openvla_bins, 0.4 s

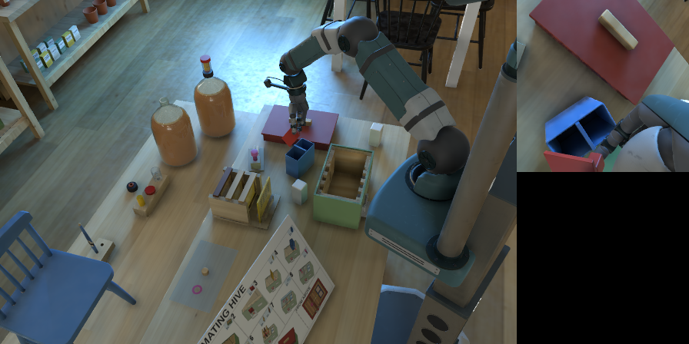R 130 -141 1570, -9 99 4, 51 1 86, 8, tips 14 31 124, 15 63 125, 6 45 62. Base. Camera 2065, -8 -67 -74

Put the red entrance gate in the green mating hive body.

142 134 120 119 183 146 0 128 128 128 128 128 128 128 128 128 128 128 128
